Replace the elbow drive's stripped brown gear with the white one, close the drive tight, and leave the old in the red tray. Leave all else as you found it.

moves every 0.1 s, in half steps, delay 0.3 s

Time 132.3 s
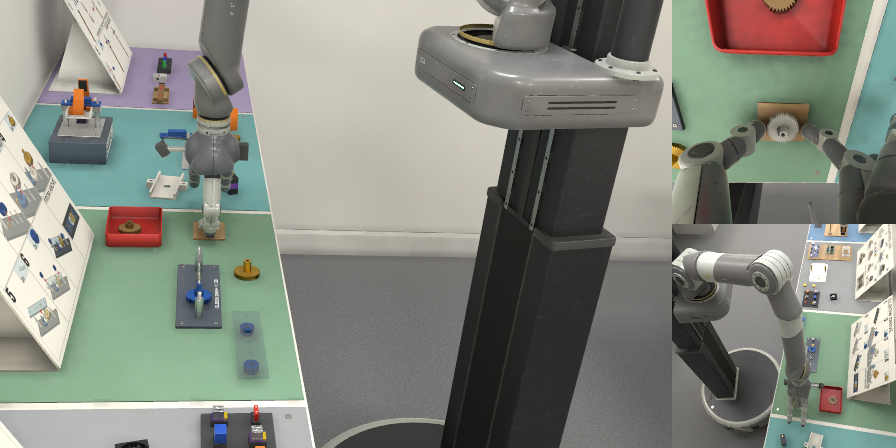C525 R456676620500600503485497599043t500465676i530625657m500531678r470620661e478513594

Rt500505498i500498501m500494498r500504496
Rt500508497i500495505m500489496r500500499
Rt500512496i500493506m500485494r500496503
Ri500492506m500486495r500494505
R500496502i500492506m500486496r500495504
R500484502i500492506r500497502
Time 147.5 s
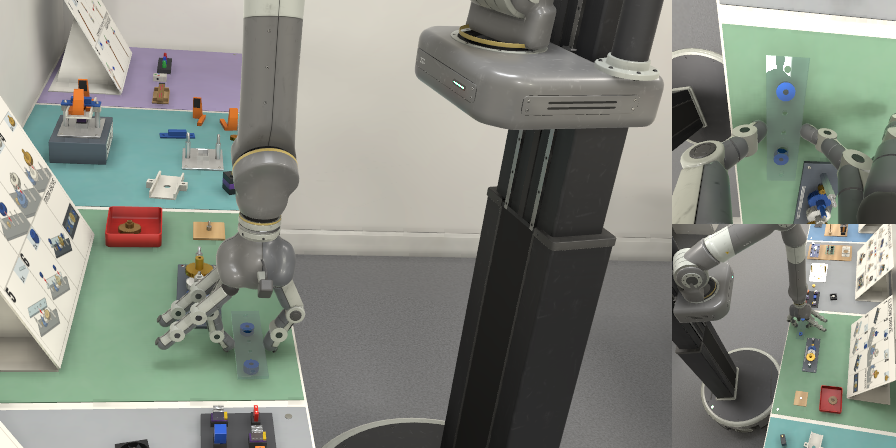C525 R484676522498600500401498484040t500467676i530624657m500530678r470623659e493509527

R500484500i500492506r500493505
R498466502i500493505
R494448510i500494504r500501499
R487438522i500494504
R471446547
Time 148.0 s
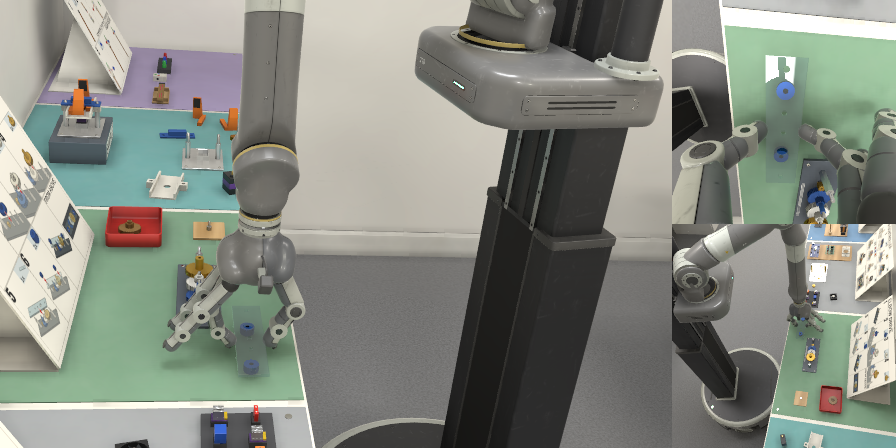C525 R484674522498600500401498484038t500467676i530613667m500528677r470607671e493507527

R456460567i500496503r500504498
R448480580
R446494586500502500500
R448500586i500502499
R448502584500502500500r500499500
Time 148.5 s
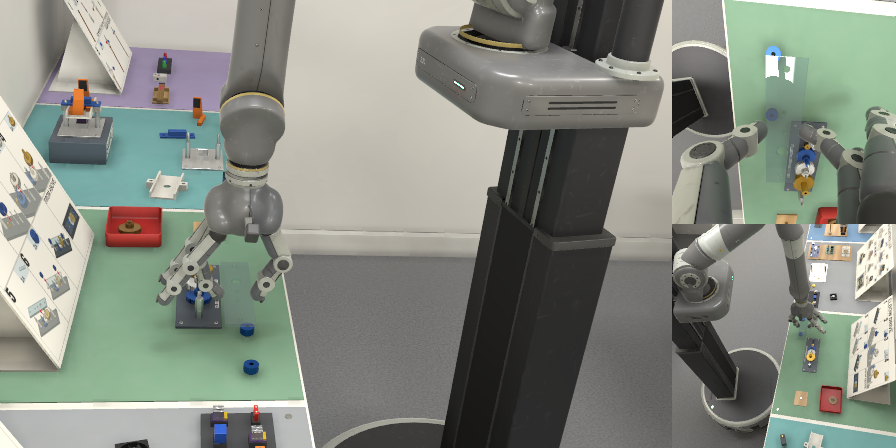C525 R476660534497600500401497483038t500468676i530606672m500528677r470605672e495494537

R454508575
R460512561r500498501
R475518539r500495503
R489520518
R496514506
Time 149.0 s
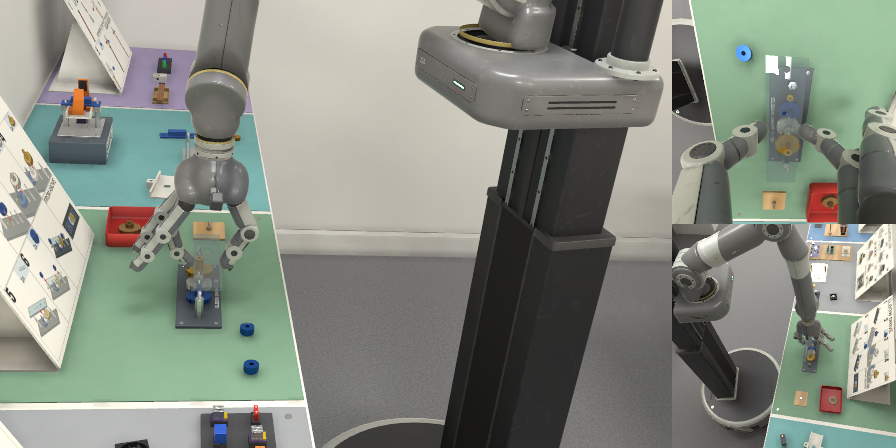C525 R462661556498600500401498485038t500468676i530606672m500528677r470606671e486495557

hold
hold
hold
R500502498498500498500
R500504500494502498500
